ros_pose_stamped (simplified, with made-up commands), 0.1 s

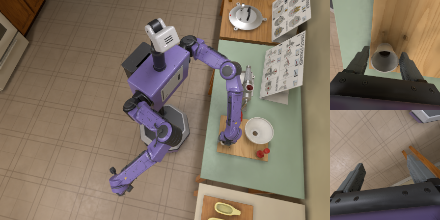R 247 -568 168, 0 0 -100, 0 100 0, 94. L 545 -3 45, 0 0 -100, 90 43 0, 68. Base. Camera 486 -447 1378, -27 27 -93, 79 61 -5
right_pose: {position: {x: 0.2471, y: -0.5682, z: 0.1678}, orientation: {x: 0.000, y: -1.000, z: 0.001, w: 0.000}}
right_gripper: {position: 0.0940}
left_pose: {position: {x: 0.5447, y: -0.0025, z: 0.0449}, orientation: {x: -0.535, y: -0.845, z: 0.001, w: 0.001}}
left_gripper: {position: 0.0680}
base: {forward: 0.0000, left: 0.0000, turn_left: 0.000}

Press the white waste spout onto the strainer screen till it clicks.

left_pose: {position: {x: 0.5449, y: -0.0027, z: 0.0448}, orientation: {x: -0.531, y: -0.847, z: 0.001, w: 0.001}}
left_gripper: {position: 0.0280}
